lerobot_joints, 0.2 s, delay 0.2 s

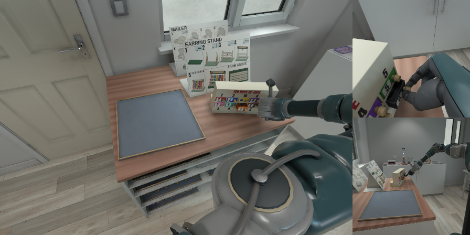R joints 75 122 -118 98 -154 57 -6, 103 -768 887, 39 -52 -76, -80 -60 0, 0, tips 16 37 124, 16 56 126, 6 45 63, -10 43 56, -22 42 51. Torso joints 706. Base. Head -50 48. Camera 100 -68 1426, 43 -51 -74, -77 -64 0
{"j1.pos": 75.2, "j2.pos": 121.9, "j3.pos": -118.2, "j4.pos": 98.1, "j5.pos": -154.0, "j6.pos": 56.6, "j7.pos": -6.0, "grip.pos": 0, "thumb_x.pos": 16.0, "thumb_y.pos": 36.5, "thumb_z.pos": 124.1, "index_x.pos": 16.0, "index_y.pos": 56.2, "index_z.pos": 125.7, "middle_x.pos": 6.4, "middle_y.pos": 44.9, "middle_z.pos": 62.9, "ring_x.pos": -10.1, "ring_y.pos": 43.4, "ring_z.pos": 55.8, "little_x.pos": -22.0, "little_y.pos": 41.9, "little_z.pos": 51.0, "t1.pos": 705.8, "forward.pos": 0.0, "left.pos": 0.0, "turn_left.pos": 0.0, "pan.pos": -50.0, "tilt.pos": 47.7}

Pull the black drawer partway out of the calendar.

{"j1.pos": 74.9, "j2.pos": 122.8, "j3.pos": -118.2, "j4.pos": 99.3, "j5.pos": -154.6, "j6.pos": 56.8, "j7.pos": -5.5, "grip.pos": 0, "thumb_x.pos": 18.8, "thumb_y.pos": 64.0, "thumb_z.pos": 111.4, "index_x.pos": 21.9, "index_y.pos": 28.3, "index_z.pos": 111.7, "middle_x.pos": 6.3, "middle_y.pos": 44.8, "middle_z.pos": 63.1, "ring_x.pos": -10.3, "ring_y.pos": 43.7, "ring_z.pos": 55.5, "little_x.pos": -21.3, "little_y.pos": 41.1, "little_z.pos": 51.6, "t1.pos": 705.7, "forward.pos": 0.1, "left.pos": -0.1, "turn_left.pos": 0.0, "pan.pos": -49.9, "tilt.pos": 47.7}
